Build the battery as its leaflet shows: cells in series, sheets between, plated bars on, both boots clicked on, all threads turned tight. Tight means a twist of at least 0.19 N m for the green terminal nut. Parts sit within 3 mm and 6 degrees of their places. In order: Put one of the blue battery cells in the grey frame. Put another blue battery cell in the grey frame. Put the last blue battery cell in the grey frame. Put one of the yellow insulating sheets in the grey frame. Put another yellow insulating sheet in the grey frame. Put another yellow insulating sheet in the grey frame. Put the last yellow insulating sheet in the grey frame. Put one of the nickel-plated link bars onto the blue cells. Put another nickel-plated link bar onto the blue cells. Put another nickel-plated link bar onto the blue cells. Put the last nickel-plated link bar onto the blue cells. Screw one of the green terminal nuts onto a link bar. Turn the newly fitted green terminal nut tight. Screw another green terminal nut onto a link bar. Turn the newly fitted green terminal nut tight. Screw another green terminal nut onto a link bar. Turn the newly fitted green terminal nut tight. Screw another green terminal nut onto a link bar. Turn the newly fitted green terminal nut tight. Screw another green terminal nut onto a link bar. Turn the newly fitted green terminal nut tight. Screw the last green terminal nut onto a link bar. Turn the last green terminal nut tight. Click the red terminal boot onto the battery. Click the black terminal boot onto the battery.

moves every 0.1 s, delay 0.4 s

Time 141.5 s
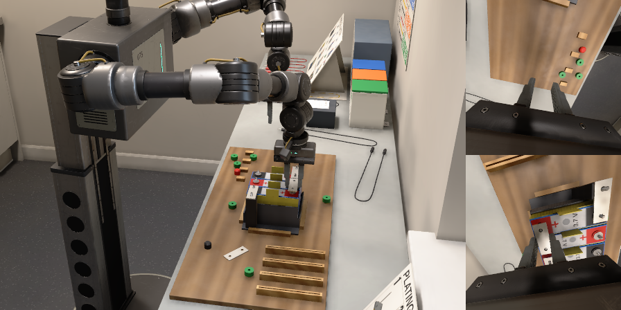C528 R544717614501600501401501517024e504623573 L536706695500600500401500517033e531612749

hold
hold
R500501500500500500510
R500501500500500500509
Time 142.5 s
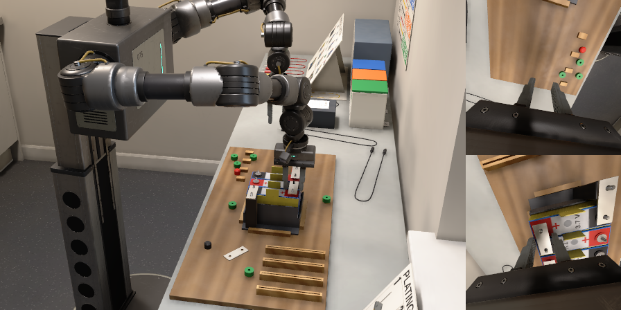C528 R544719614501600500401500517033e504625573 L536706695500600500401500517033e531612749

R494481493500504501500
R487475487500508500500
R476474476500513500500e489476466
R465479466500518500500e484476456
R457493456500520500500e479486446
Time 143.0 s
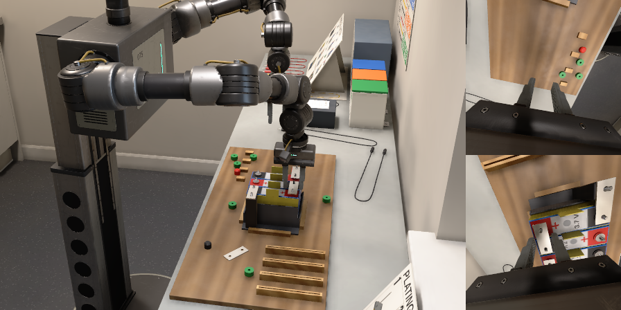C528 R544718614500600501401500517033e504624573 L536706695500600500401500517033e531612749

R452508452500521501500
R451521450500521501500
R452529452500521501500
R455537456500520501500
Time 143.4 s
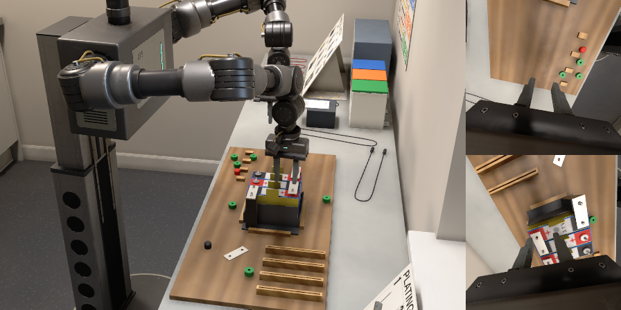C528 R536709606500600500405500532039e500616561 L536706695500600500401500517033e531612749

R459541461500519501500e475530462
R468540470500516501500e479530470
R476536477500512500500e483529479
R486526487500508500500e489523488
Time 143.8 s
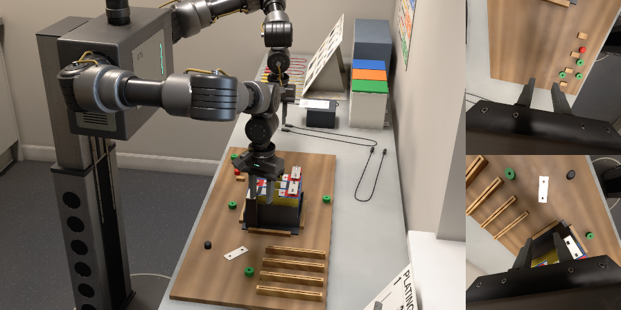C528 R518715587501600500418500557039e491620539 L536706694500600500401500517033e531612749

R493517493e494515494
R499507498500502500500
hold
hold
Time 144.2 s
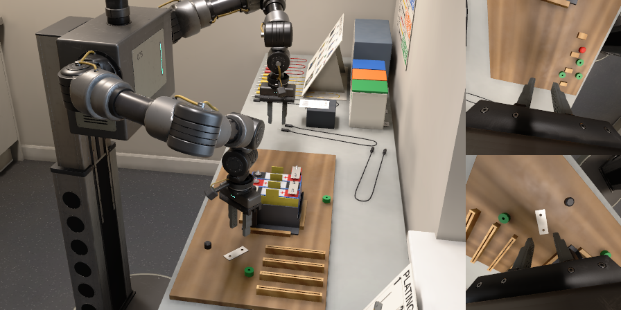C528 R505730574500600500432500574039e482632526 L536706694500600500401500517033e531612749

R500499500
hold
hold
hold
